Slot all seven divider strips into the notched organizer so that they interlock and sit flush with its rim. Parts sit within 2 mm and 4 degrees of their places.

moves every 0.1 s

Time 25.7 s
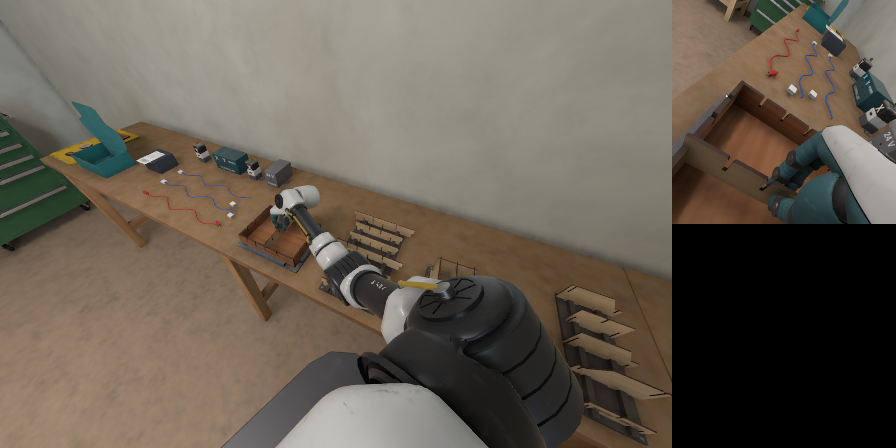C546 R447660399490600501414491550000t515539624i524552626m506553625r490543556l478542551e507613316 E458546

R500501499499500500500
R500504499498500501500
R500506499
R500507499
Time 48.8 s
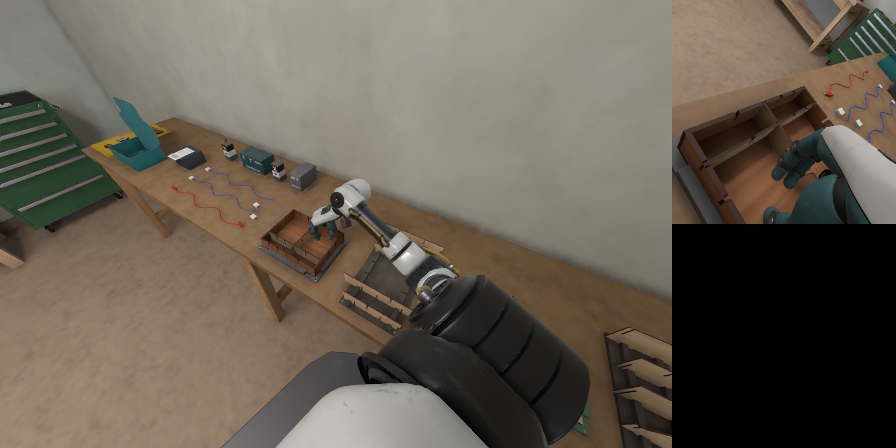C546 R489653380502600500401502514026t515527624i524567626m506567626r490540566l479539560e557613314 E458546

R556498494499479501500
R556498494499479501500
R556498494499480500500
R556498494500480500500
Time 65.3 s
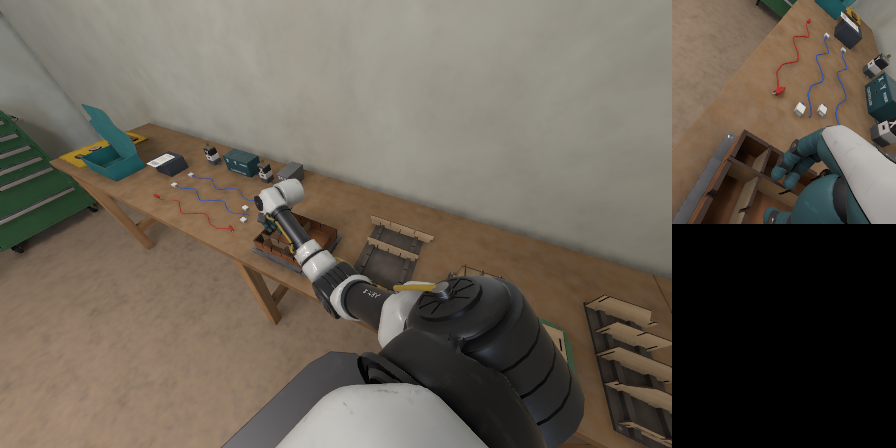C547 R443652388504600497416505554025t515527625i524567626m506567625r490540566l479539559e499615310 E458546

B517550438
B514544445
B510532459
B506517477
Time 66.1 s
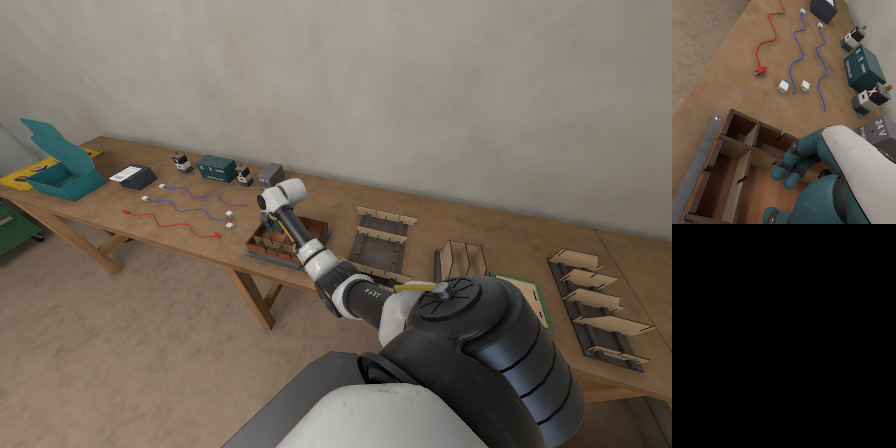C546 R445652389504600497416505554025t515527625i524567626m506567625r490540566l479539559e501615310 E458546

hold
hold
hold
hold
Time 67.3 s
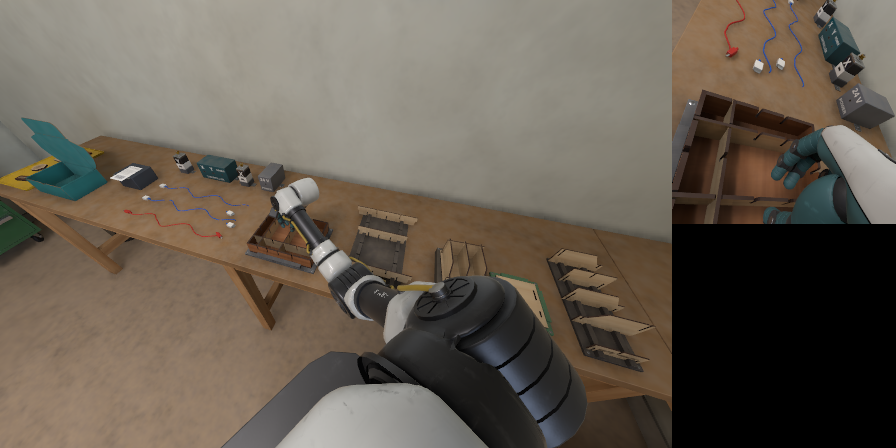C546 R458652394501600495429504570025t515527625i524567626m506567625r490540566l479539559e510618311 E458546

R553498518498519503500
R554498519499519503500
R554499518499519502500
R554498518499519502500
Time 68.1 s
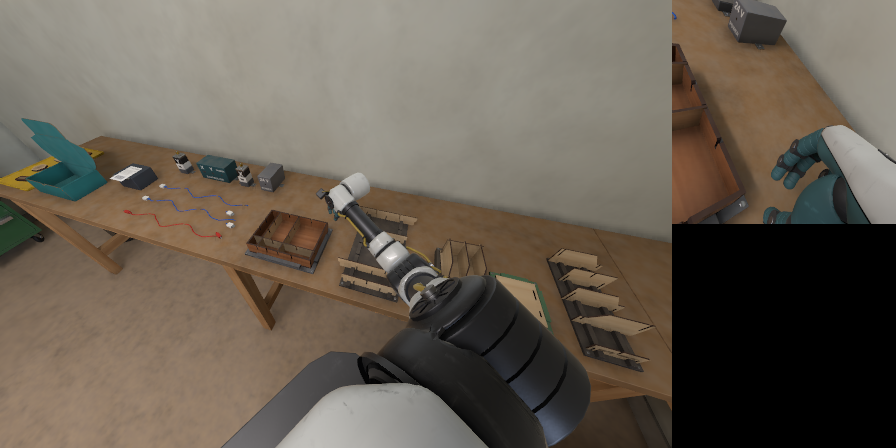C546 R500652410489599495473502596025t515527625i524567626m506567625r490540566l479539559e543616316 E458546

R554498518500519502500
R553499517500519503500
R554498518501519503500
R553498518501519503500
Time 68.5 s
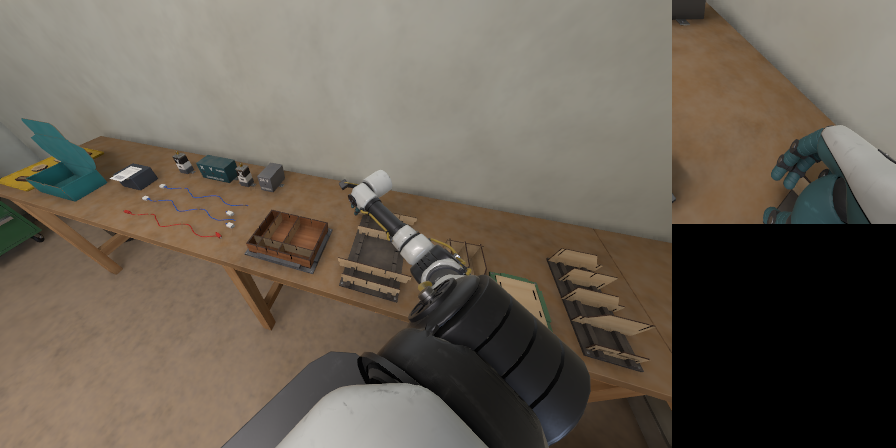C546 R522652418484599498499501600025t515527625i524567626m506567625r490540566l479539559e556610317 E458546

R553498518501519502500
R550499517501518502500
R543501513501517502500
R532503510502515502500
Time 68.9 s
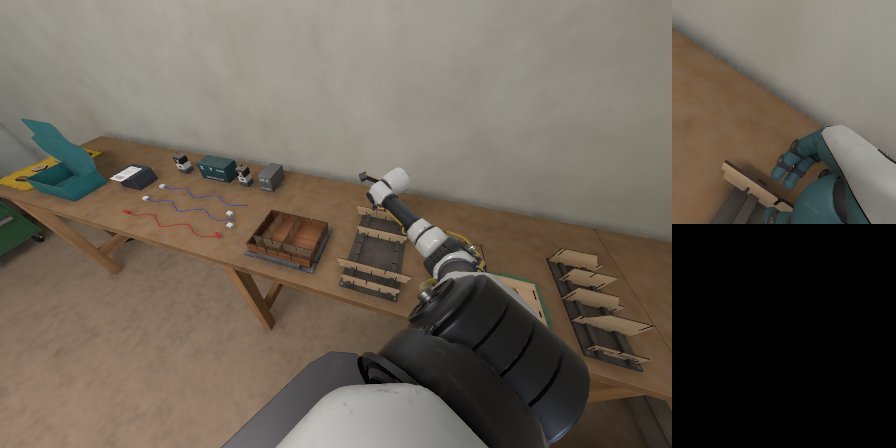C546 R540653424481598504524501597025t515527625i524567626m506567625r490540566l479539559e563604319 E458546

R519507505501511501500
R508510502501506500500
R501509499
R500506499
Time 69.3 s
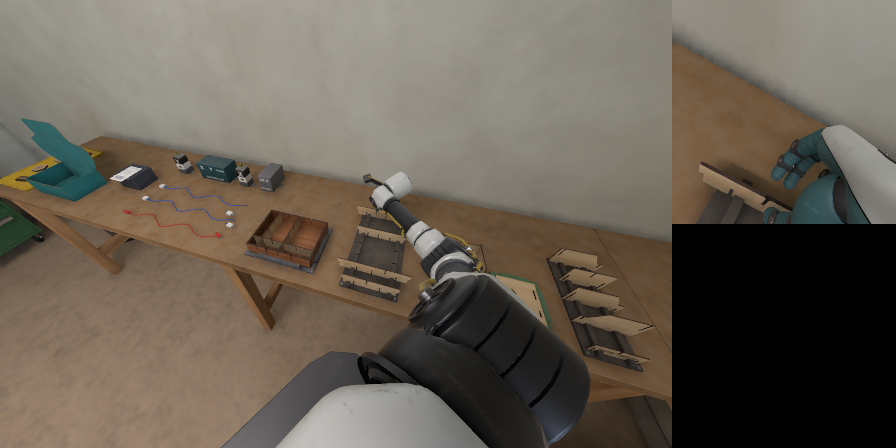C546 R544657426480598506531500595025t515527625i524567626m506567625r490540566l479539559e561605319 E458546

R500501499
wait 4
R499498498
R498498498
hold
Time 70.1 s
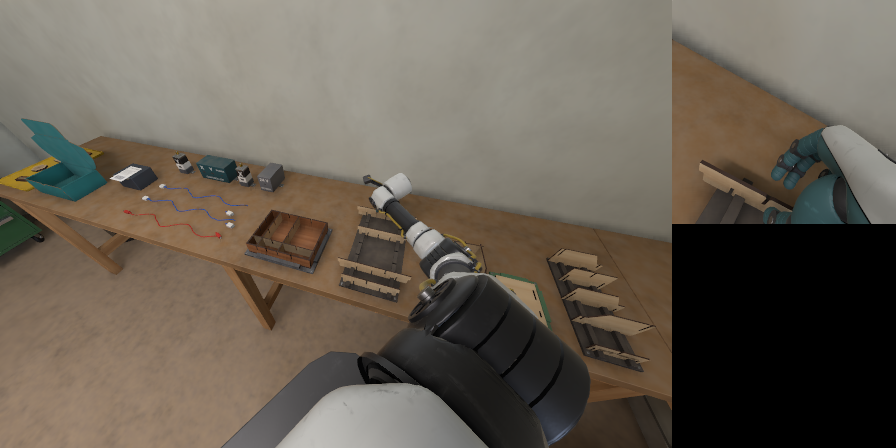C546 R544657426481598506531500595025t515527625i524567626m506567625r490540566l479539559e561606319 E458546

hold
hold
R499504499t500506500i500494500m500495500
R499511500
R499516499t500506500i500494500m500495500
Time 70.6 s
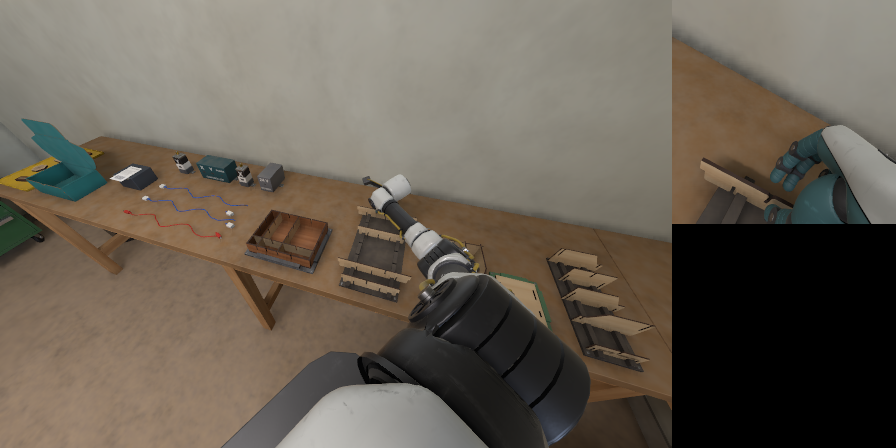C546 R544660426480598506531500595017t515531625i524563626m506563626r490540566l479539559e559606319 E458546

R500516499t500506500i500494500m500495500
R500512499t500506500i500494500m500495500
R499507499t500506500i499493500m500495500
Rt500506500i499493500m500494500
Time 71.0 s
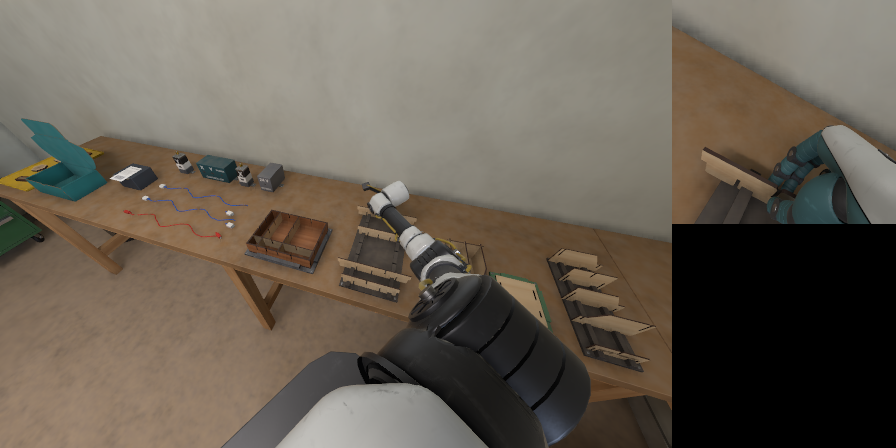C546 R544665426480598506531500595004t515537625i524556626m506557626r490540566l479539559e556608319 E458546

R500499498t500506500m500495500
Rt500504499i500496499m500499500
Rt501510497i499494498m500498498r500500499l500500499
Rt501516494i498492497m500495497r500500497l500500497
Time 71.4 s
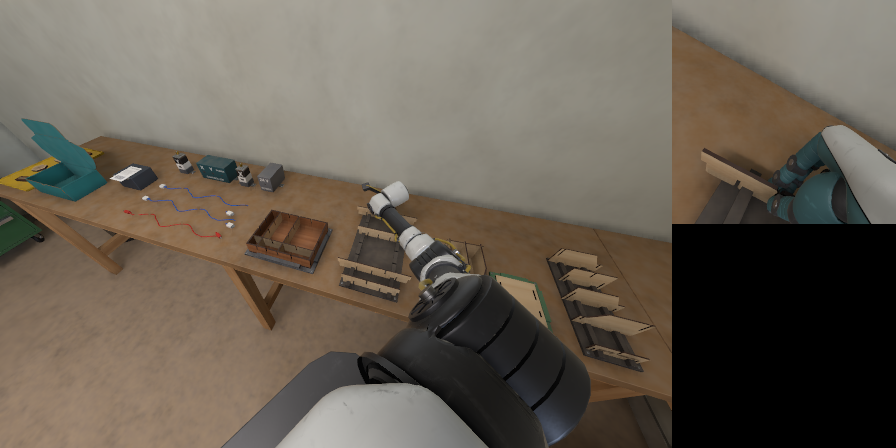C546 R544665426480598506531500595001t515538626i524553626m506555626r490540566l479539559e556608319 E458546

Rt502520492i498492496m500494496
Rr500500497l501500497
R500494498r500500497l501501498
R499489498m499496498l501501498
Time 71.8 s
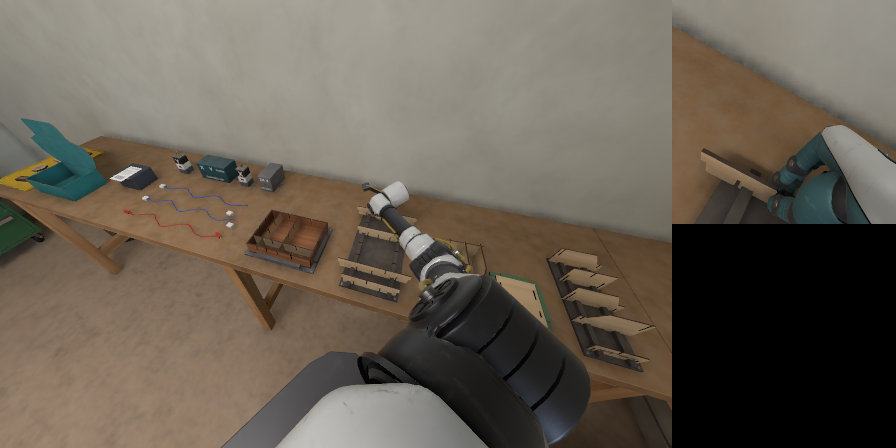C546 R544665426480598506531500595000t515539625i524552626m507553624r490540562l479540556e556608319 E458546

R499477499500500499500r500500497l500500498
R499467499499500498500
R498461499499500497500r500501497l500500498
R495464498499500497500i498495498m500493497l500501498
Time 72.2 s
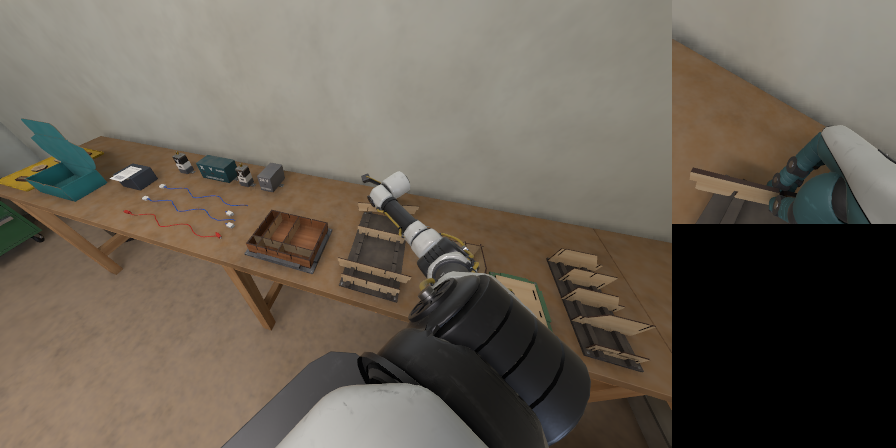C546 R544657426482598506531500595000t514538625i524550625m506555625r490540560l479540554e560605319 E458546

R487472496
R478482494500499498500t504519493r500501498l500501499
R464491490
R454496489
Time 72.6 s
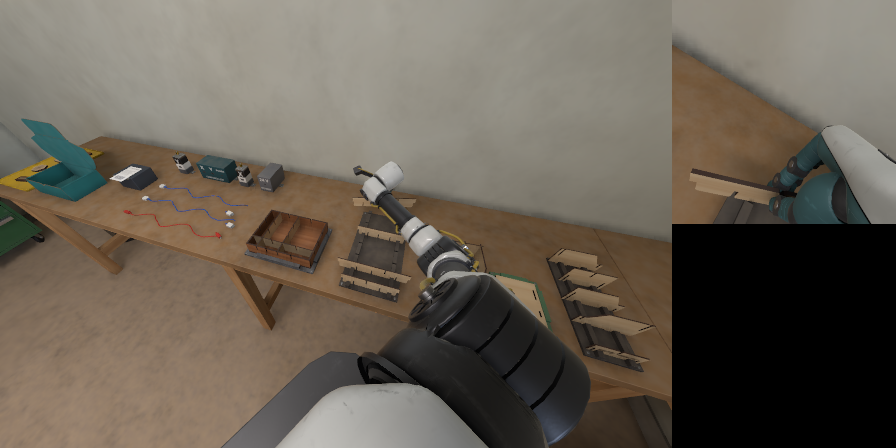C546 R536647424486599505531499595000t514538625i523550625m507555625r490541557l478541552e558606320 E458546

R447498488501500500500r499501499l500501499
R445499487
R445498486
R445498486
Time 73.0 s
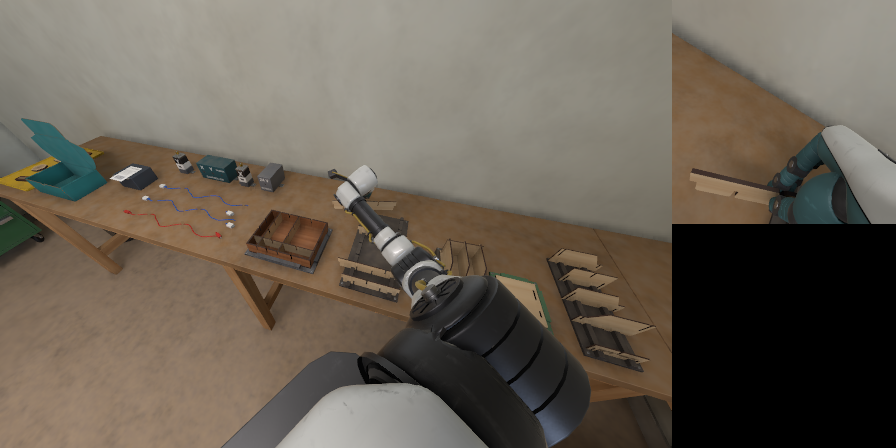C546 R518647420486599506531499595000t514538625i523550625m507555625r490542556l478542551e543613318 E458546

R445498486
R446499487501500500500t505520493i499496498r500501500
R447499487
R446499487
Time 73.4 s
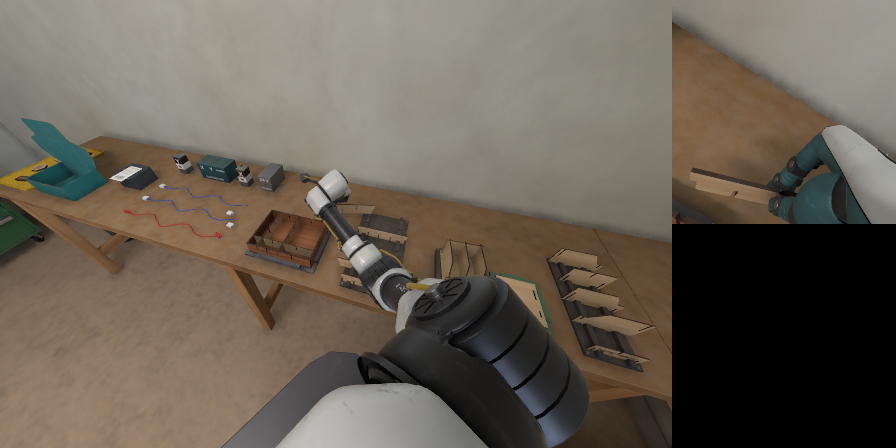C546 R493647415486599507531498595000t514539625i523550625m507555625r490543556l478542551e525617315 E458546

R445498486
R446498486501500499500
R446498486
R446498486
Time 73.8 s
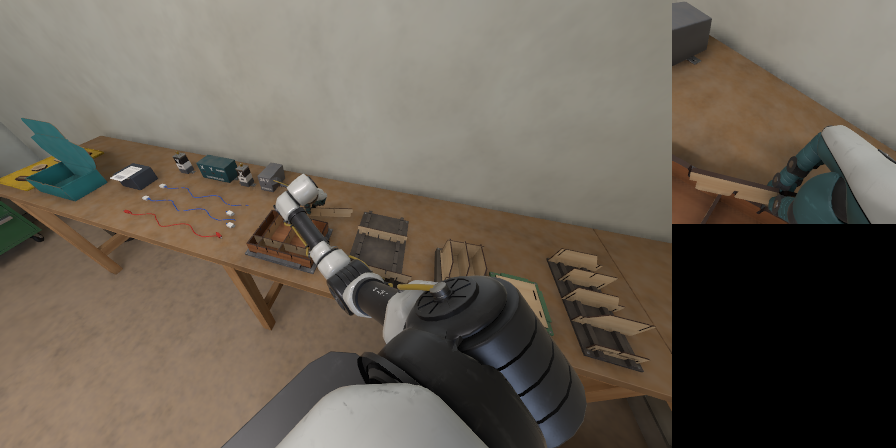C546 R474647411487599507531497595000t514539625i523550626m507555625r490543556l478542551e506616312 E458546

R448498487
R452498488501500500500
R462499490
R472501492t506520492i499496498
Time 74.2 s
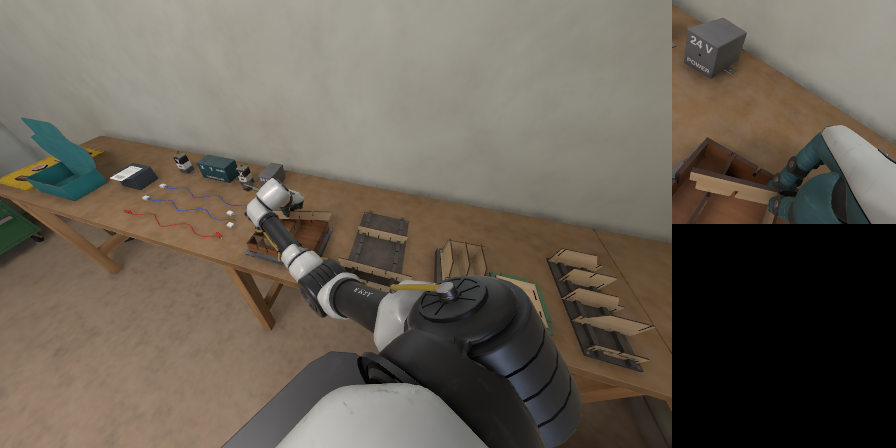C546 R454647406487599508531496595000t514539625i523550626m507555625r490543556l478542551e493611309 E458546

R484503495
R494503497
R499502498
R500501498
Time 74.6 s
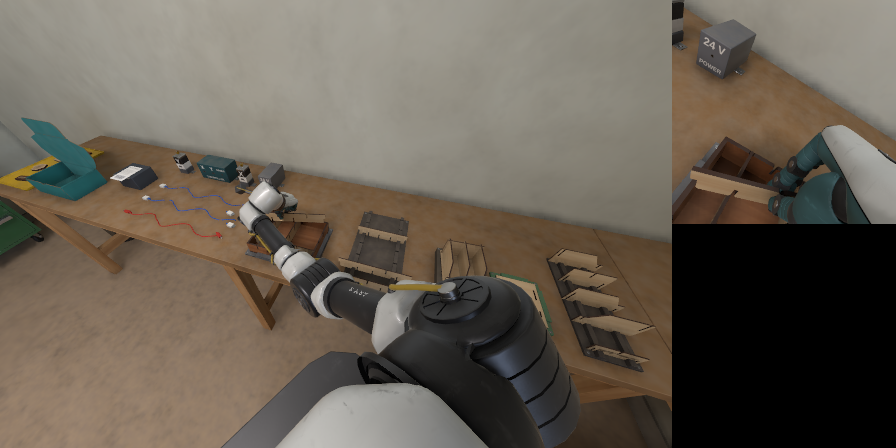C546 R448649405487599508531496595000t514539625i523550626m507555625r490543556l478542551e490610309 E458546

hold
hold
hold
R500498499500503500500
R500498499500506501500
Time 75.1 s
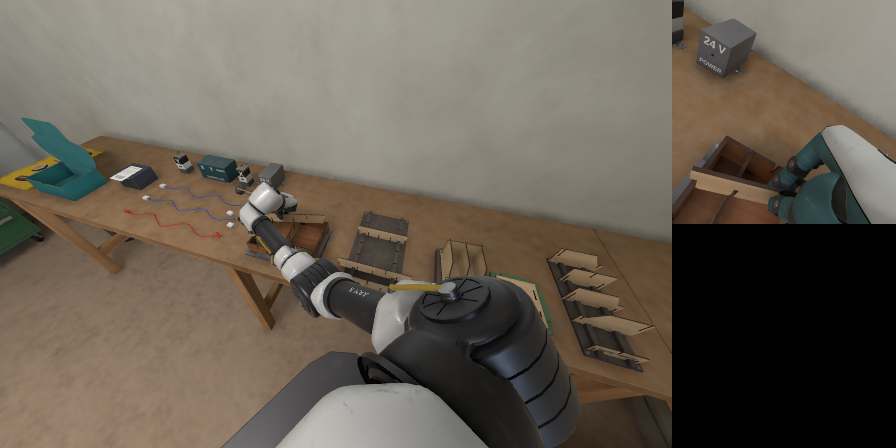C546 R448650405487599508532496595000t514539625i523550626m507555625r490543556l478542551e490610309 E458546

R500498499499509501500
R500499498498509500500
R499498499498509500500
R500498499499509500500
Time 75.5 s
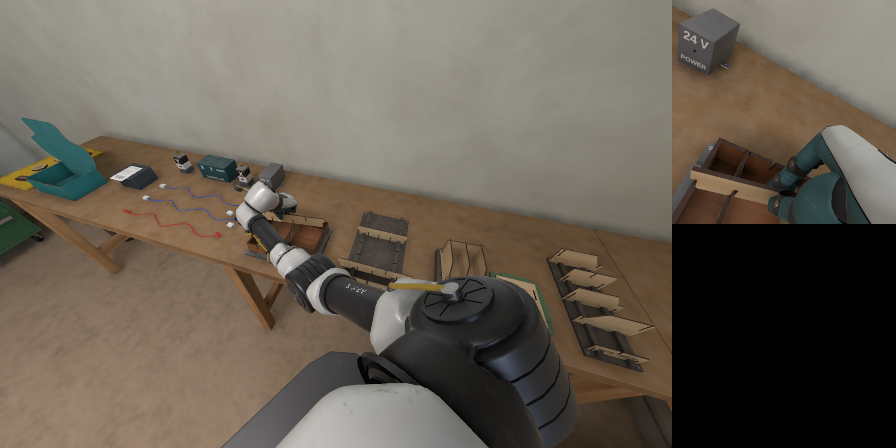C546 R448650405487599508543498590000t514539625i523550626m507555625r490543556l478542551e487607310 E458546

R500497499499509501500
R500498498499508501500
hold
R500498499500502500500
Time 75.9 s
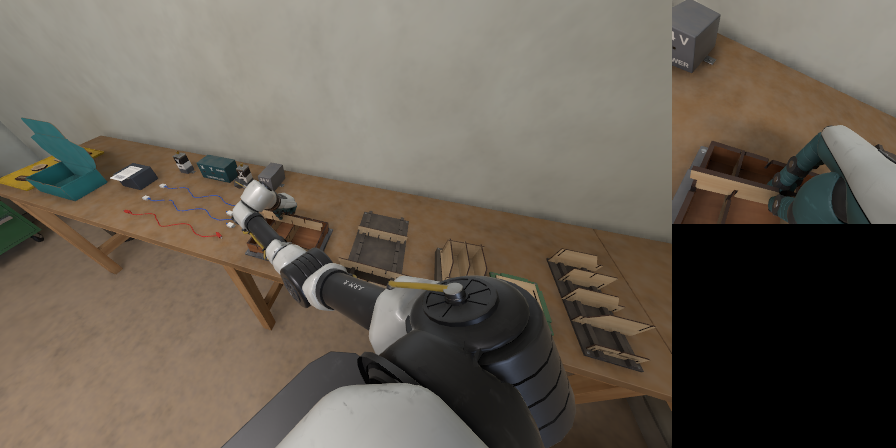C546 R448650405487599508553500585000t514539625i523550626m507555625r490543556l478542551e485604311 E458546

hold
hold
hold
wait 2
Rt507520492i499497498m499492496
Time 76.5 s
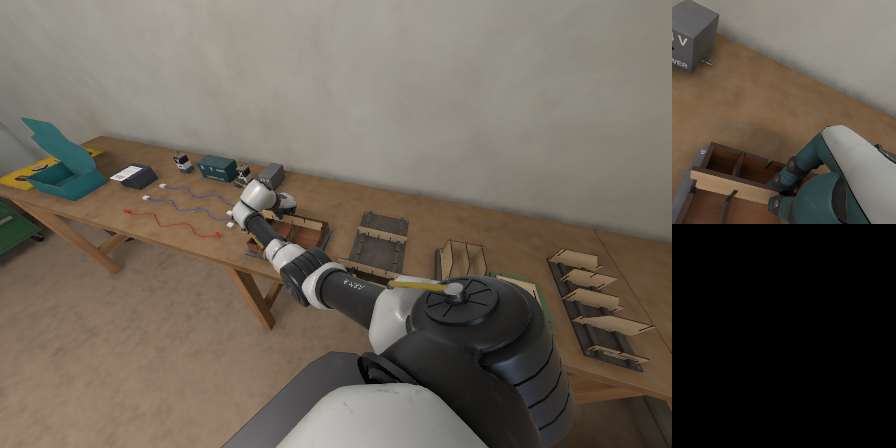C546 R448650405487599508553500585000t514539625i523550626m507555625r490543556l478542551e485604312 E458546

hold
hold
R501501498499500500500
R501503498
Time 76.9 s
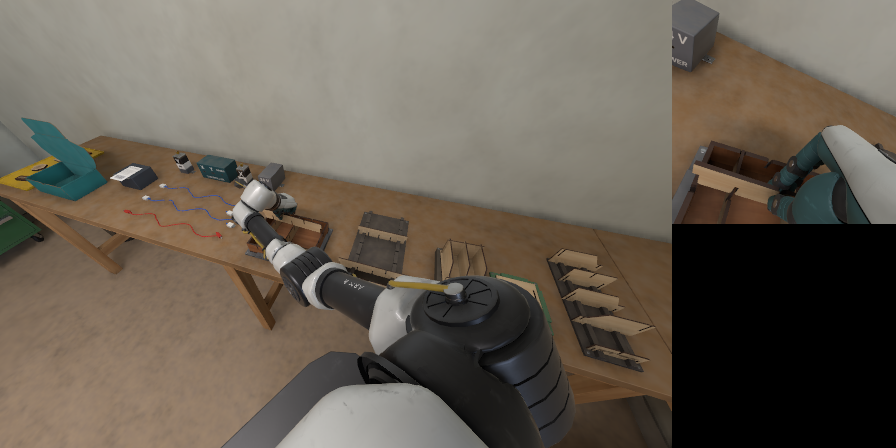C546 R448650405487599508553501585000t515539625i523551626m506555625r490543556l478542551e485604312 E458546

R500505499
R500506499
R500507498
R500507498
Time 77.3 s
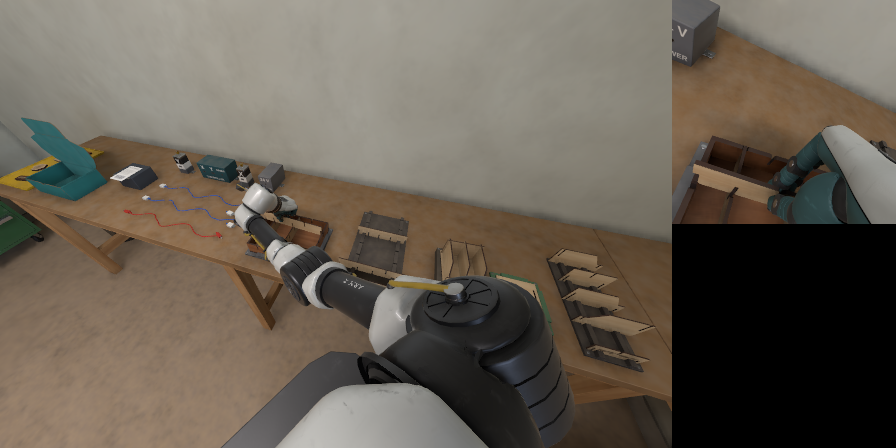C546 R448654405487599507553501585000t515539625i523551626m506555625r490543556l478542551e485603312 E458546

R500507498
R500508498
R500508498
R499506499
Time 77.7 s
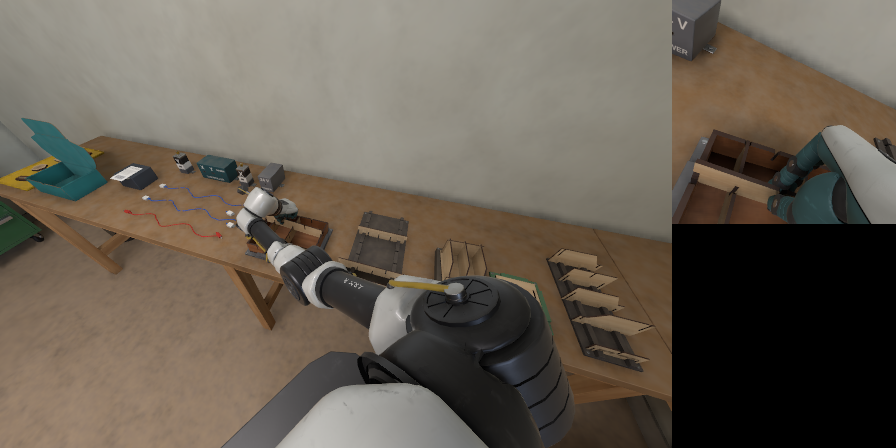C546 R448657405487599507553501585000t516539625i523551626m506554625r490543556l478542551e485603312 E458546

hold
hold
hold
R499499499500496500500t505520492m499493497
R499499499500493499500
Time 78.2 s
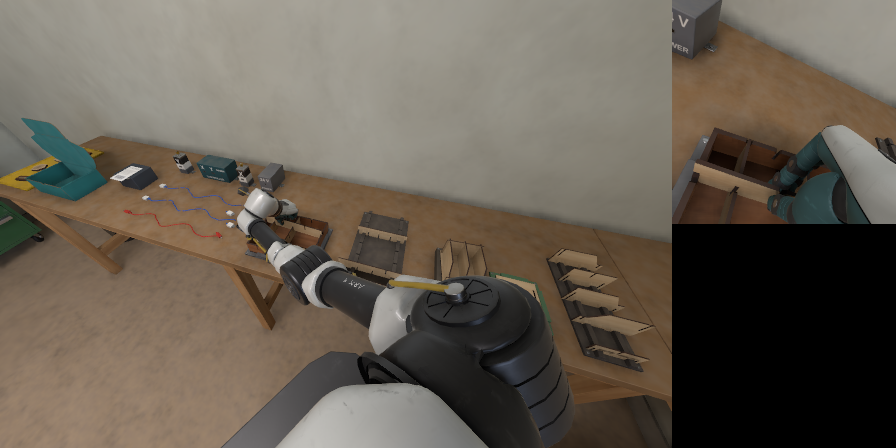C546 R448658405487599507552501586000t516539625i523551626m506554625r490543556l478542551e485603312 E458546

R499499499500494499500
hold
R500499499
hold
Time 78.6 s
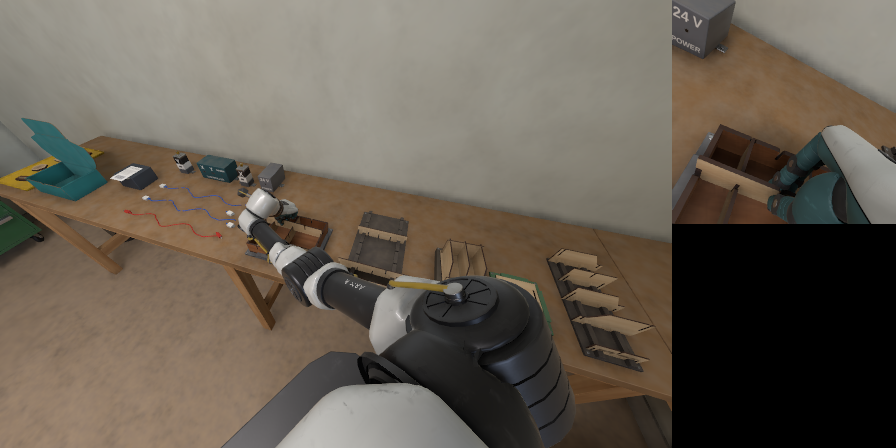C546 R448658405487599506547501588000t516539625i523551626m506554625r490543556l478542551e486604312 E458546

hold
R500499498500497501500
R500500498500495501500t504520492m500494497
R500503499
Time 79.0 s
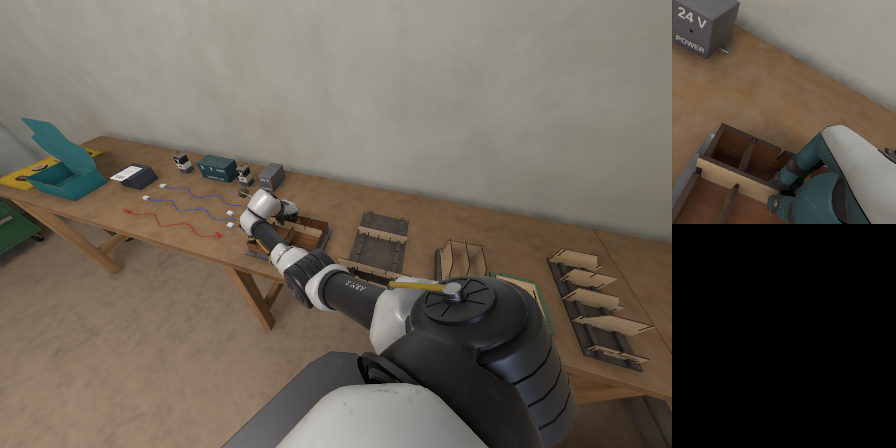C546 R448658405486599505544501590000t516539625i523552626m506554625r490543556l478542551e487606311 E458546

R500505499500498500500
R500504498
hold
hold
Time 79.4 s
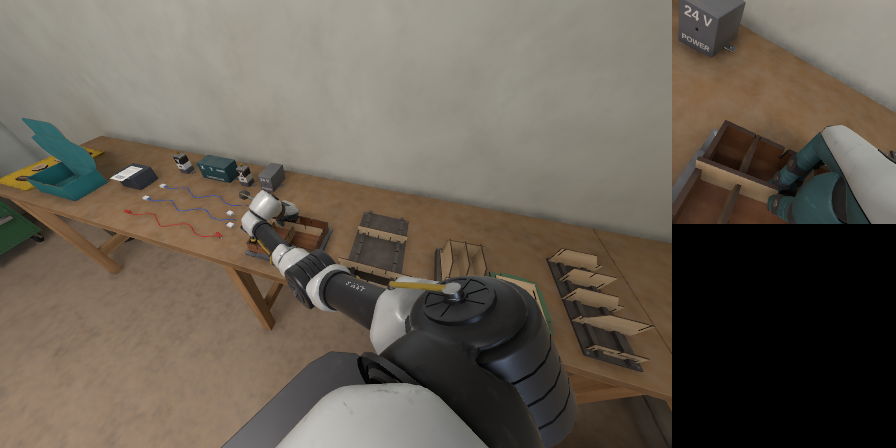C546 R448660405486599505542501591000t516539625i523552626m506554625r490543556l478542551e487606312 E458546

R501504498501501501500
R501508498
R501511498
R501509499
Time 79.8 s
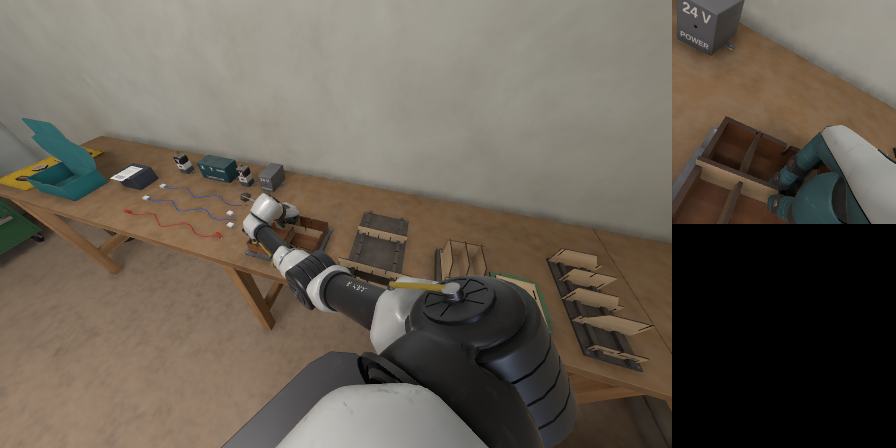C546 R448662405485599506543501590000t516539625i523552626m506554625r490543556l478542551e487606312 E458546

R501508499
R501507498t503520492
R501505498
hold
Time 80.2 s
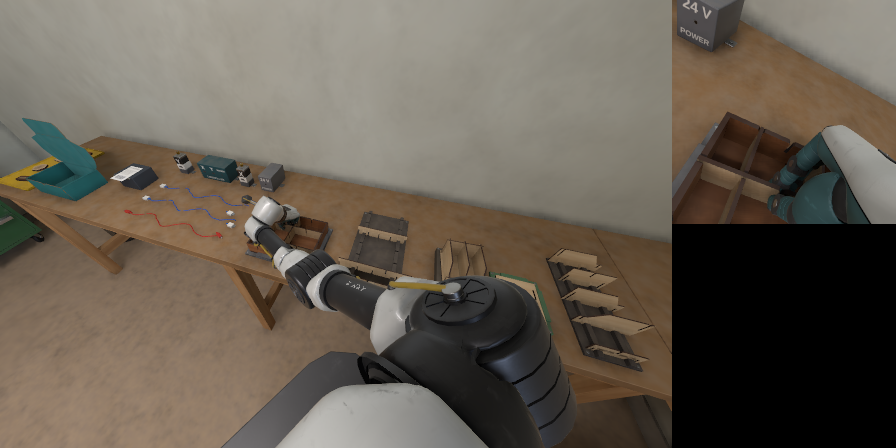C546 R448664406485599507543501590000t516539625i523552626m506554625r490543556l478542551e487606312 E458546

R501504498499500500500
hold
R501504498
R501503498t501510497i500498500m500497499
R501501498t500501500i500501500m500499500
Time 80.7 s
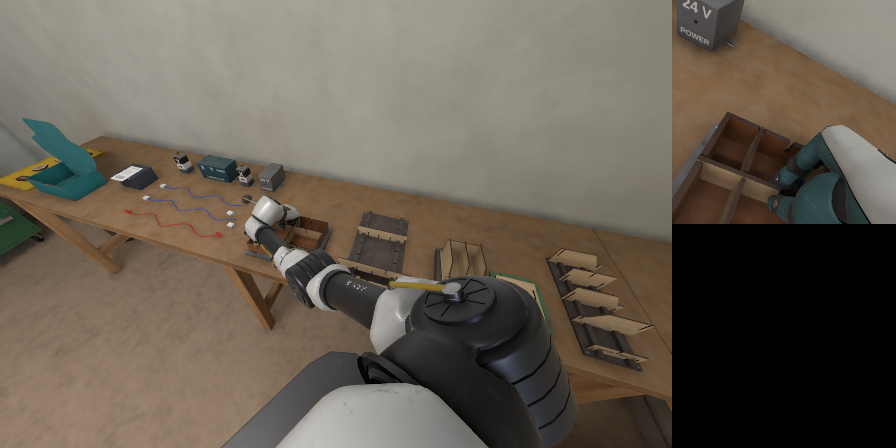C546 R448664406484599506543501590000t516539625i524552626m506554625r490543556l478542551e487606312 E458546

R501499498t500498500i500503501m500502500
R500498498t500496500i500505501m500504500
R500494498t500491499i500514500m500511500r500499502l500499501
R500490498t500487499i499512499m500512500r500498504l501498505
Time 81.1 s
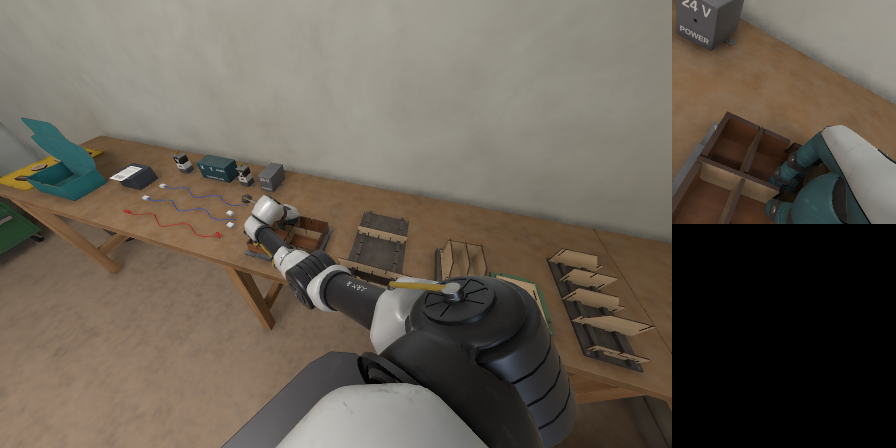C546 R448664405485599506543501590014t516532625i523559627m506562625r490542557l478541552e488606311 E458546

R500483498t500492499i500512499m500508500r500499503l500499503
R500475498i500506499r500499506l501498505
R504473495t499501500l501499504
R511479490500499499500i501500499r500499505
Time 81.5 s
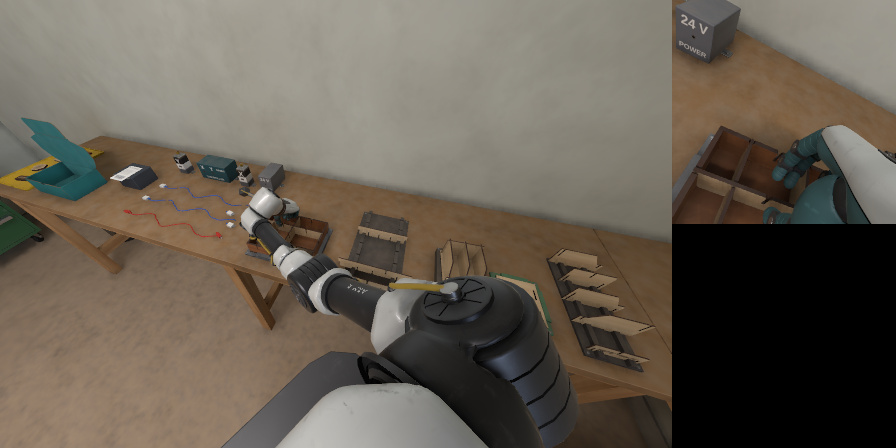C546 R449656405484599506543501590026t515526624i523567626m506567625r490541563l478539557e489608310 E458546

R521488482499499498500r500500502
R531493475499498498500r500500502l500500502
R538497468499498498500
R543498464499498497500
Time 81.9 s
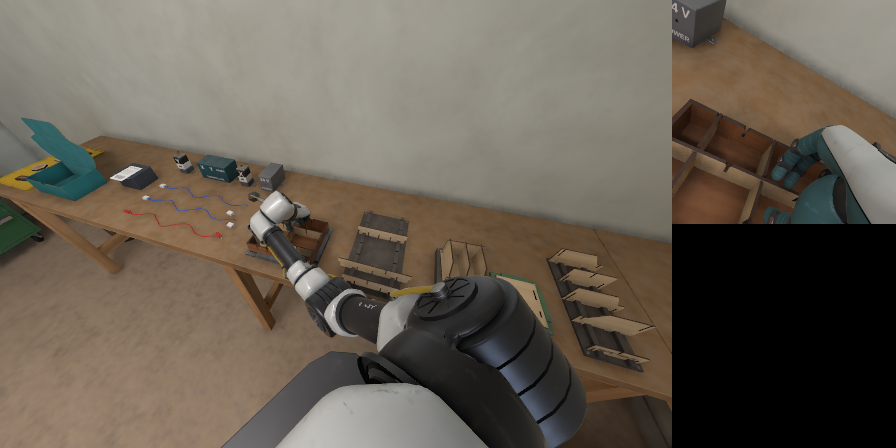C546 R462653394487599504541501591025t515527624i524567625m506567625r490540566l478539560e498619302 E458546

R544498463499498497500
R544499463499498497500
R544499464499498497500
R545498464499498497500
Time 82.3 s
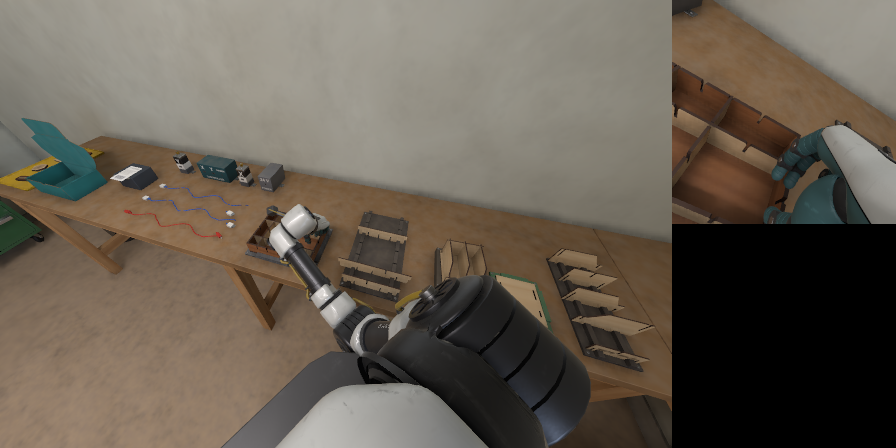C546 R480653379491600503538501592025t515527624i524567625m506567625r490540566l478539560e512629291 E458546

R544498464499498497500
R544499463499498497500
R543499463499498498500
R544498464499498497500
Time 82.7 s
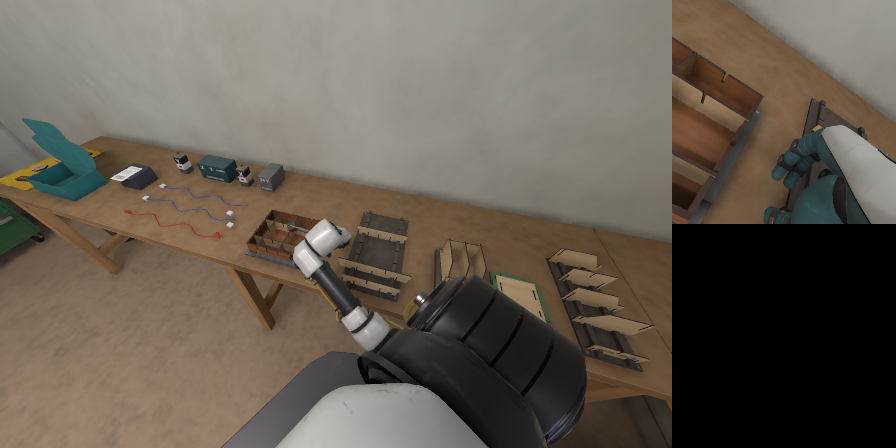C546 R498653365494600502536500593025t515527624i524567625m506567625r490540566l478539560e531634280 E458546

R544499464499498497500
R543499464499498497500
R543499464499498497500
R541499465499498497500
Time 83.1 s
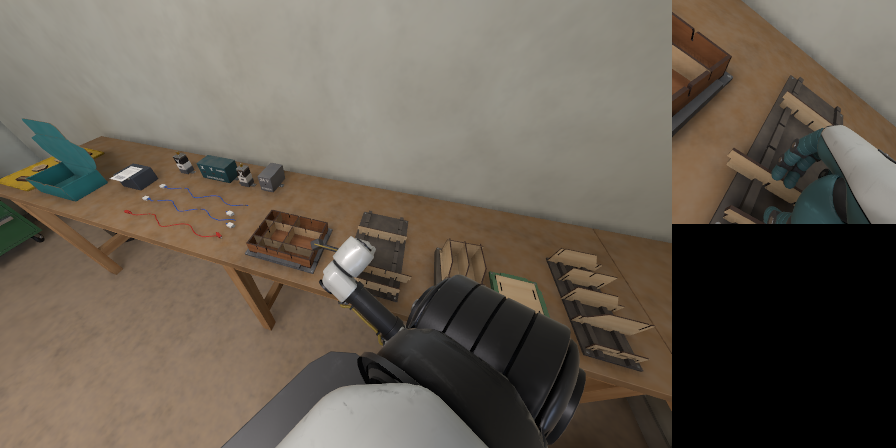C546 R515653351498600501533500594025t515527624i524567625m506567625r490540566l478539560e555631270 E458546

R534500471499498498500
R525501478499499498500
R515504487
R505508494
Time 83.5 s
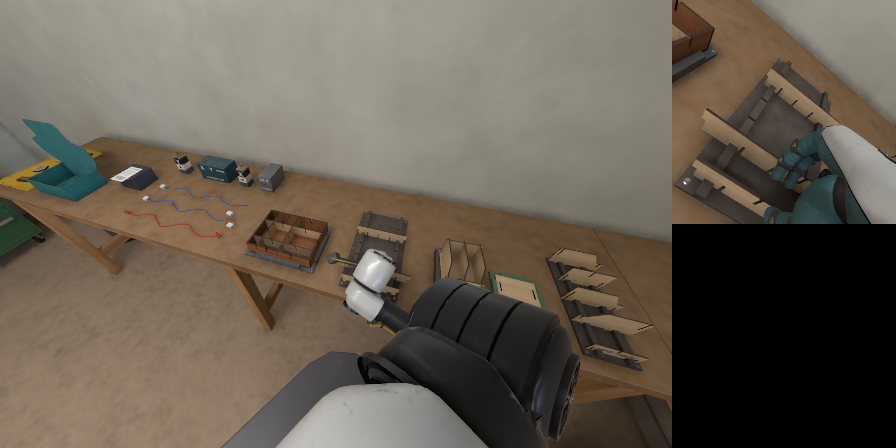C546 R525655343500600500532500595025t515527624i524567625m506567625r490540566l478539560e574622265 E458546

R500509498
R498506500
R499503500
hold
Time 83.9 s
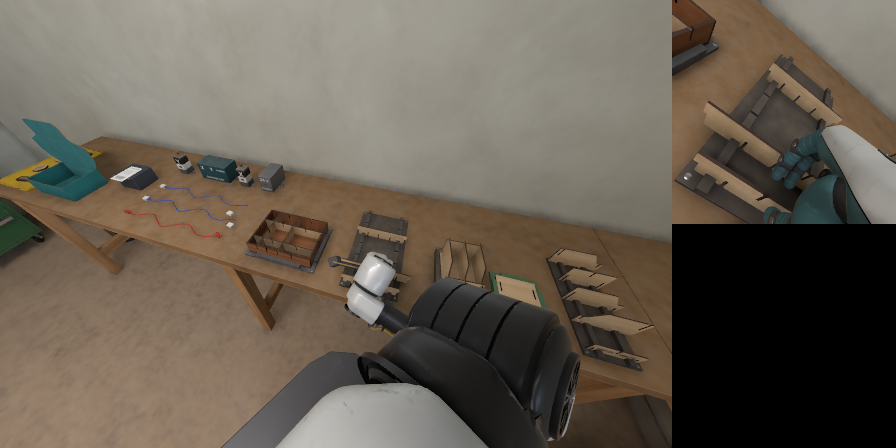C546 R525657342500600500532500595025t515527624i524567625m506567625r490540566l478539560e574622263 E458546

hold
hold
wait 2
R496499501
R496499502
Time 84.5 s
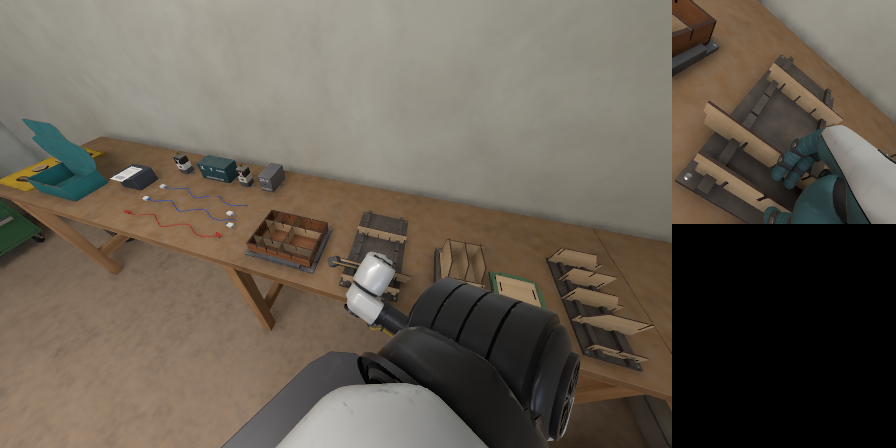C546 R525657343500600500532500595025t515527624i524567625m506567625r490540566l478539560e574622263 E458546

hold
hold
hold
R499506499500499499500t500505500i500496500m500496500
R499513499
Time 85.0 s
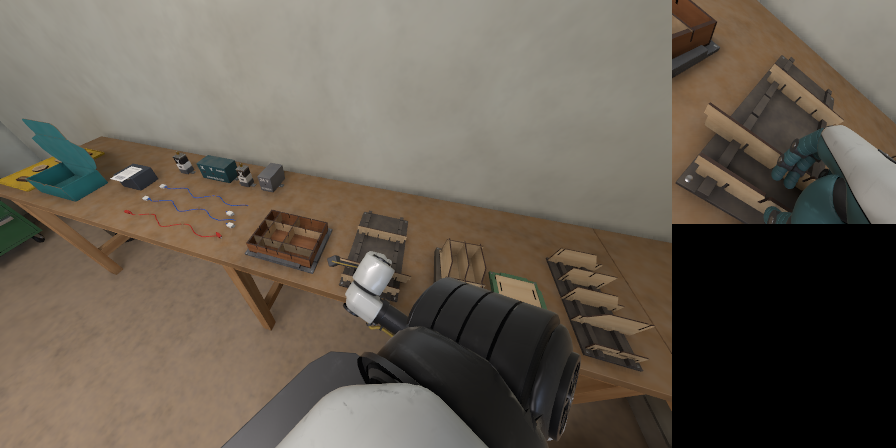C546 R525658343500600500531500595024t515528624i524566625m506566625r490540566l478539560e573623262 E458546

R499518499i500496500m500496500
R498517500t500504500i500496500m500496500
R498513500t500504500i500496500m500496500
R499508501i500496500m500496500
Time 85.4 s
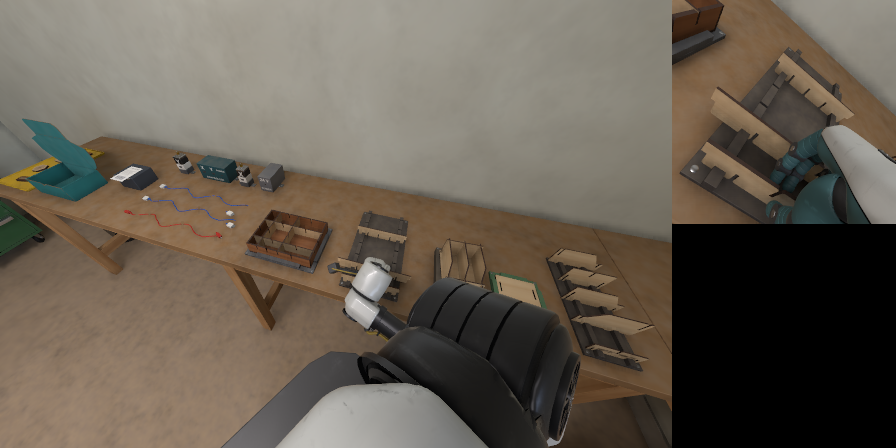C546 R525665343501600500531500595012t515534624i524561625m506561625r490540566l478539560e570624259 E458546

Rt500504500i500496500m500496500
Rt500504500i500496500m500496500
Rt500504500i500496500m500496500
R498499499t500504500i500495500m500496500
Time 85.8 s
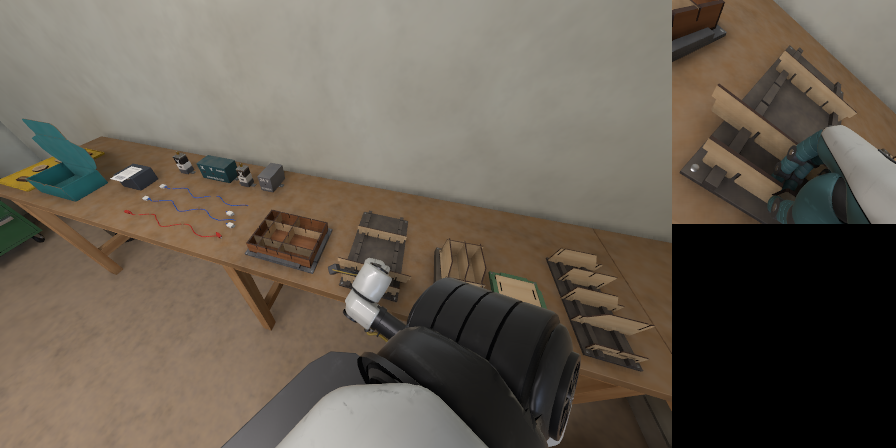C546 R525666343500600500531500595003t515538624i524556625m506556625r490540566l478539560e570624259 E458546

Ri500495500m500495500
Ri499499499m500499499
R498497500t501509497i498497498m500497498r500500499l500500498
R498493500t502515494i498495497m499495497r500500497l501500497
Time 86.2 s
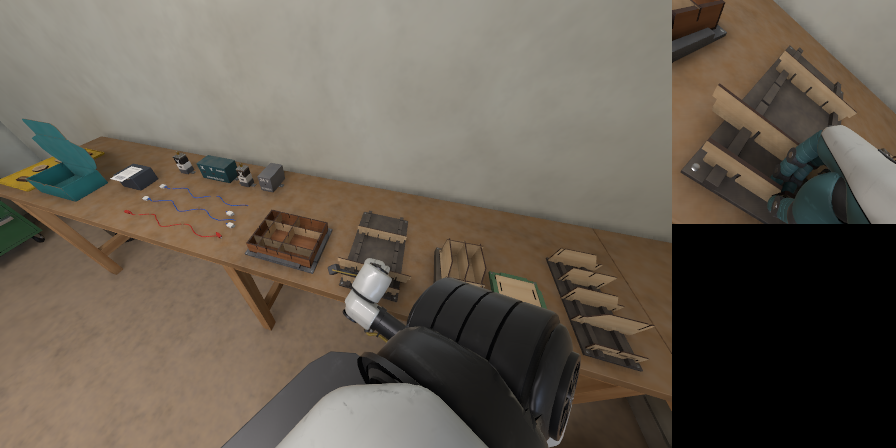C546 R525666343500600500531500595002t515538625i524554625m506554625r490540566l478539560e570624259 E458546

R498483500t502516494i498493498m499494497
R499472500i498492497m499492496r500500497l501501497
R498465501499499499500r500500497
R497463502499498499500l500500498
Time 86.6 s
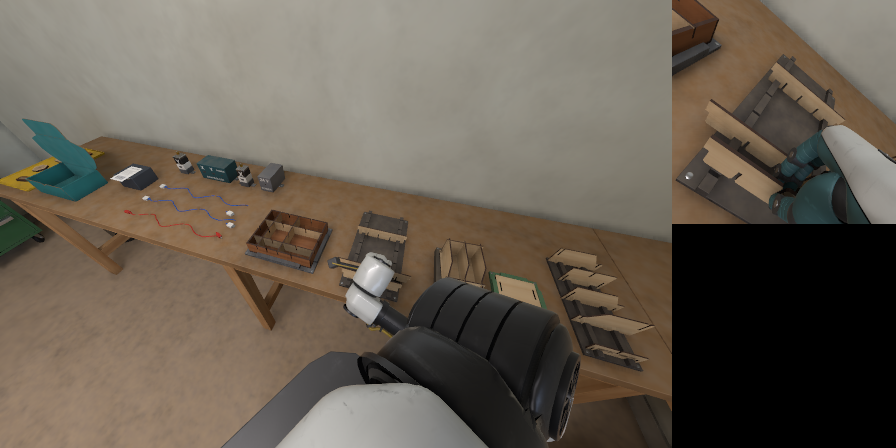C546 R525657343501600500531500595000t515540624i523554625m506554625r490540562l479540556e573623263 E458546

R493469504500494499500r500500497l500500498
R487481508500488500500
R480490513500483500500r500501497l500501498
R475496518501481500500
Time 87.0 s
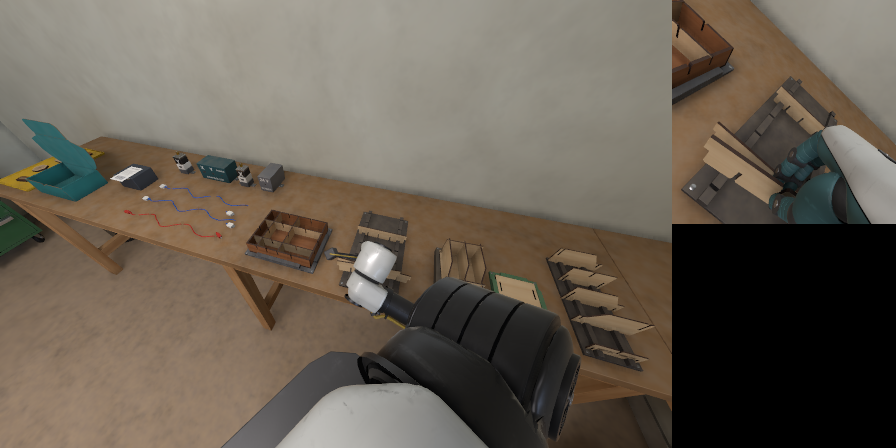C546 R521648346501600500516500599000t515540624i523554625m506554625r490540559l479540553e577620272 E458546

R471498520501480500500
R469499521501479500500m500493497r500501498l500501498
R469499522501479500500
R469499522501480500500
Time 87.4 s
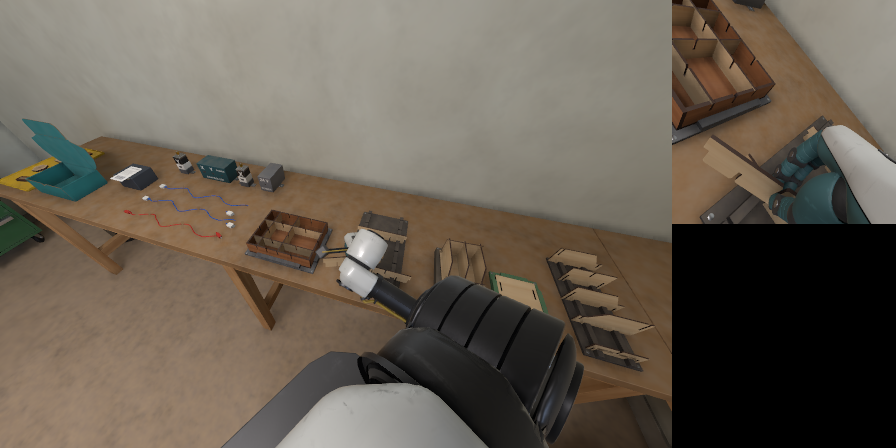C546 R510648354501600501488499599000t515540624i523554625m506554625r490542557l478542551e571623279 E458546

R469499522501480501500t501515494r500501499
R469499521501479501500
R470499521501479500500
R470499521500480500500
